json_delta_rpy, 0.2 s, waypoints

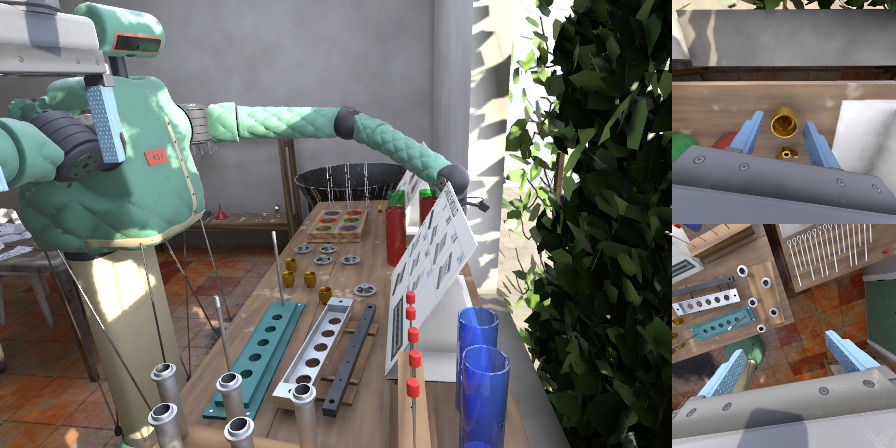R 605 -688 466, 0 0 -100, 0 -100 0, 110. L 940 148 38, 0 0 -100, -12 -99 0, 56. Camera 946 -962 510, -28 90 -32, 96 27 -7

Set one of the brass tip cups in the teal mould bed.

{"right": {"position": {"x": 0.1, "y": 0.0, "z": 0.0}}, "left": {"position": {"x": 0.2, "y": 0.1, "z": -0.5}, "rotation": {"roll": 0.0, "pitch": -0.1, "yaw": 0.0}, "grip": 0.20}}
